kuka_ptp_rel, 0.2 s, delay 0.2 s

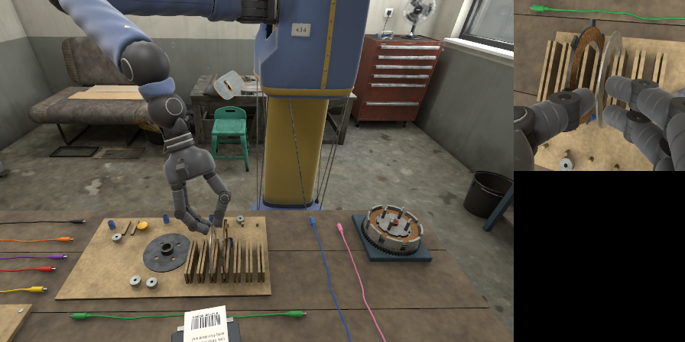R joints 99 60 -114 111 -45 -4 -139, 792 -302 133, 35 33 -88, 17 -94 -28, 8, tips 0 -16 177, 15 15 178, -15 14 178. Torso joints 733. Base. Camera 1229 -190 579, -82 -1 -57, -2 100 1

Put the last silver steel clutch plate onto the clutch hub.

GRIP(7.2)
